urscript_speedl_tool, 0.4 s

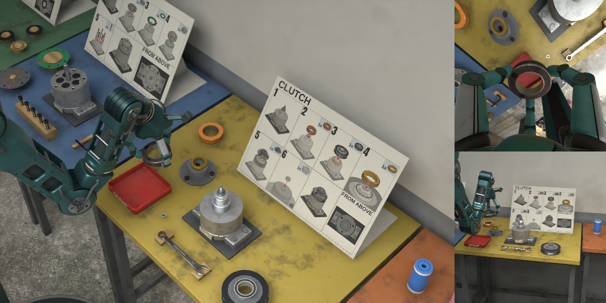R -177 1170 1119, 8 100 4, -48 7 -88, 69, tips 0 -42 152, 35 20 152, -39 22 152. Camera 2177, 0 72 69, 100 0 0

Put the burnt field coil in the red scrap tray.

speedl(in_tool([-0.143, 0.008, 0.120, -0.04, -0.05, -0.11]), a=5)
rq_move(162)
set_thumb([0.000, 0.000, 0.000])
set_index([0.000, 0.000, 0.000])
set_middle([0.002, 0.003, 0.000])
